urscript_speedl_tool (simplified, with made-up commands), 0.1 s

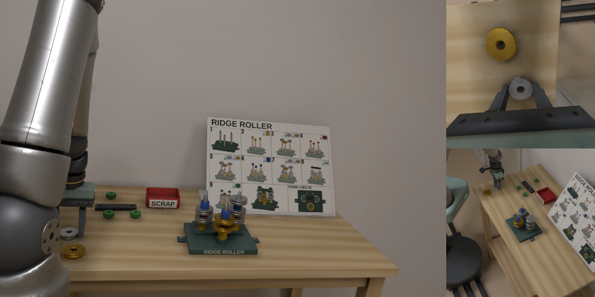R -320 465 848, 0 100 0, -98 0 -19, 45. Base. Camera 1319, 3 25 97, 99 -12 0

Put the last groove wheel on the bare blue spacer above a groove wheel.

speedl(in_tool([-0.002, -0.081, -0.100, 0.00, 0.00, 0.00]), a=5)
rq_move(176)
set_base([0.000, 0.000, 0.00])
